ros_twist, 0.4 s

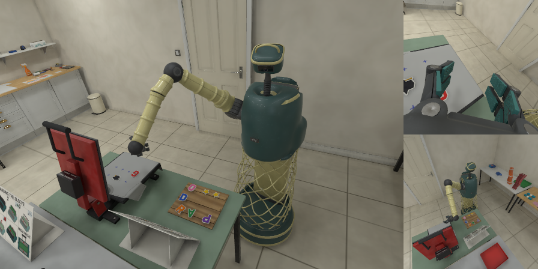R 673 -586 310, -44 -66 -61, -83 56 -1, 78. Base. Camera 1267 528 1149, -61 -57 -55, -62 78 -11

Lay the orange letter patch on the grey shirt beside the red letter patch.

twist: {linear: {x: -0.079, y: 0.100, z: 0.025}, angular: {x: 0.00, y: -0.01, z: -0.71}}
gripper: {position: 0.078}
cmd_vel: {linear: {x: 0.000, y: 0.000}, angular: {z: 0.000}}
